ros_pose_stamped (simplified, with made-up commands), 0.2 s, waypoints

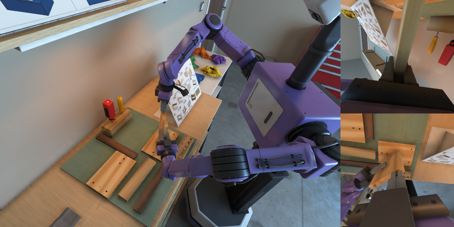R 504 -135 283, 2 0 -100, -28 -96 -1, 4. L 503 -81 168, 11 -99 0, 99 11 3, 20. Base. Camera 577 497 874, -12 -71 -70, -99 8 9
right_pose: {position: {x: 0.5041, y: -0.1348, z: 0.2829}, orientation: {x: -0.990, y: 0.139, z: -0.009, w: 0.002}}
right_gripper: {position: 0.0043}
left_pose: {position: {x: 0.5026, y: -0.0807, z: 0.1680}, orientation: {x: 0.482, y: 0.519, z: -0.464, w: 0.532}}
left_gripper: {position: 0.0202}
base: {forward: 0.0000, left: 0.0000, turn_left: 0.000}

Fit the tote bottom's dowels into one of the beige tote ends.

right_pose: {position: {x: 0.5054, y: -0.1349, z: 0.2712}, orientation: {x: -0.990, y: 0.139, z: -0.003, w: 0.001}}
right_gripper: {position: 0.0041}
left_pose: {position: {x: 0.5016, y: -0.0800, z: 0.1644}, orientation: {x: 0.480, y: 0.521, z: -0.466, w: 0.530}}
left_gripper: {position: 0.0013}
base: {forward: -0.0001, left: 0.0000, turn_left: 0.001}
